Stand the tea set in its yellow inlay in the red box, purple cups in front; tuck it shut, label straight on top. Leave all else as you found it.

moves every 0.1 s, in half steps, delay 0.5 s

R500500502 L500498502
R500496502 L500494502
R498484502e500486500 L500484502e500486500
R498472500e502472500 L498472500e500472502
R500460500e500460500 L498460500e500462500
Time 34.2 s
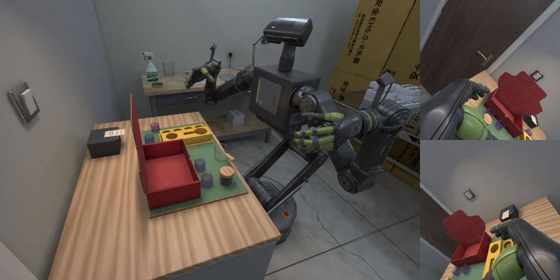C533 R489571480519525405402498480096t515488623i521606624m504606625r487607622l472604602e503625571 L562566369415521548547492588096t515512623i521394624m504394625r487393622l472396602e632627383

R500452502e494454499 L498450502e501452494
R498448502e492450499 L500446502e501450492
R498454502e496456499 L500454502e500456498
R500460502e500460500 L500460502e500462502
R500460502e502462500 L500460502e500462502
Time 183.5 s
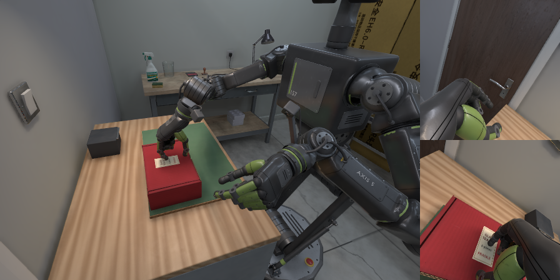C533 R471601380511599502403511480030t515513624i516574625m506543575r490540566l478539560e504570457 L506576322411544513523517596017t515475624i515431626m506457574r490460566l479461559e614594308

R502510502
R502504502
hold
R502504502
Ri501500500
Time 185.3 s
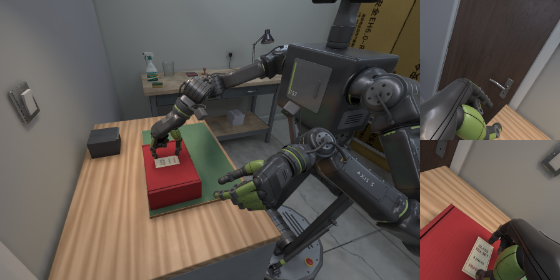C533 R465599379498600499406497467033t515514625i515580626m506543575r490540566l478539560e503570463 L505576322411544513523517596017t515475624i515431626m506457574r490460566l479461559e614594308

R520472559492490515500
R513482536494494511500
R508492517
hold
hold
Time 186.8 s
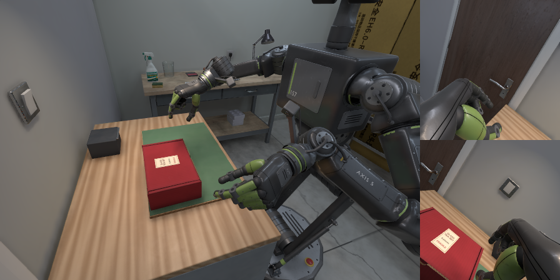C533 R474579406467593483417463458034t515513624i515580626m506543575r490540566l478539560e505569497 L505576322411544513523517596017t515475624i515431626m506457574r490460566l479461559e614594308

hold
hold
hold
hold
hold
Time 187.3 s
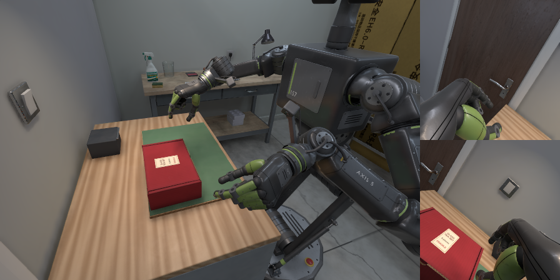C533 R474579406468593483417463458034t515513624i515580626m506543575r490540566l478539560e505569497 L505576322411544513523517596017t515475624i515431626m506457574r490460566l479461559e614594308

done
